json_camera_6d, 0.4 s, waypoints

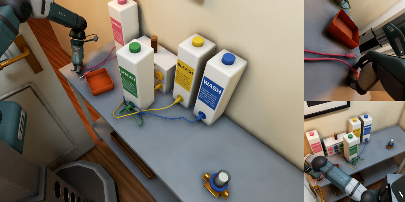R -385 -162 1077, -20 59 78, -2 80 -60, 3, tips 18 34 106, 19 59 108, 6 45 62. Base. Camera 760, -1 -60 -80
{"arm": {"position": [-0.385, -0.162, 1.077], "rotation": [0.979, 0.135, 0.154, -0.016, 0.799, -0.601], "gripper": 0.003, "thumb": [0.018, 0.034, 0.106], "index": [0.019, 0.059, 0.108], "middle": [0.006, 0.045, 0.062]}, "base": [0.000, 0.000, 0.000]}

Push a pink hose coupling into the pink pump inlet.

{"arm": {"position": [-0.384, -0.169, 1.067], "rotation": [0.977, 0.131, 0.167, -0.006, 0.802, -0.598], "gripper": 0.000, "thumb": [0.019, 0.040, 0.102], "index": [0.020, 0.050, 0.103], "middle": [0.006, 0.045, 0.062]}, "base": [0.000, 0.000, 0.000]}
